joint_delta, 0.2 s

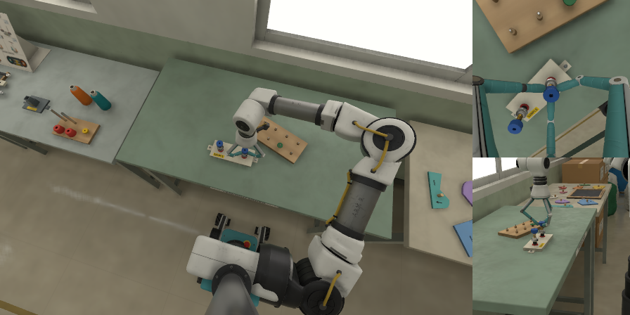R joints 120 13 -114 99 -67 70 63, 440 76 945, 0 0 -100, -97 -23 0, 23, tips 0 -18 166, 16 8 167, -16 8 167. Torso joints 305. Camera 95 12 1804, 34 10 -93, 28 -96 0

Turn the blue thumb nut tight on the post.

R522492476504522478644485t500507497i491498495m509495495
